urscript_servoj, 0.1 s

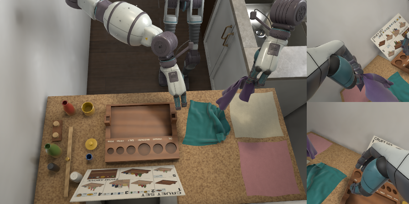R joints -36 128 74 111 75 -56 65, 774 -144 271, 7 22 -97, 99 7 9, 50, tips 21 23 153, 29 93 155, 6 93 155. L joints 153 44 -101 102 85 -63 46, 782 104 434, 19 -5 -98, -93 30 -19, 0, tips 22 -43 153, 31 -60 154, 6 -58 153. Torso joints 438. Base. Camera 1213 -303 1214, -40 4 -91, 3 100 3
servoj([-0.6368, 2.2340, 1.2856, 1.9291, 1.3167, -0.9766, 1.1422]) # right
rq_move(147) # right
set_thumb([0.021, 0.023, 0.153]) # right
set_index([0.029, 0.093, 0.155]) # right
set_middle([0.006, 0.093, 0.155]) # right
servoj([2.6670, 0.7718, -1.7587, 1.7819, 1.4758, -1.0920, 0.7970]) # left
rq_move(255) # left
set_thumb([0.022, -0.043, 0.153]) # left
set_index([0.031, -0.060, 0.154]) # left
set_middle([0.006, -0.058, 0.153]) # left
set_torso([0.438])
set_base([0.000, 0.000, 0.0000])

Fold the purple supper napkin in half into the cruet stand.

servoj([-0.6383, 2.2355, 1.2853, 1.9260, 1.3175, -0.9753, 1.1405]) # right
rq_move(148) # right
set_thumb([0.022, 0.023, 0.153]) # right
set_index([0.029, 0.094, 0.155]) # right
servoj([2.6654, 0.7705, -1.7588, 1.7790, 1.4763, -1.0908, 0.7951]) # left
set_thumb([0.022, -0.054, 0.149]) # left
set_index([0.029, -0.051, 0.150]) # left
set_middle([0.006, -0.056, 0.152]) # left
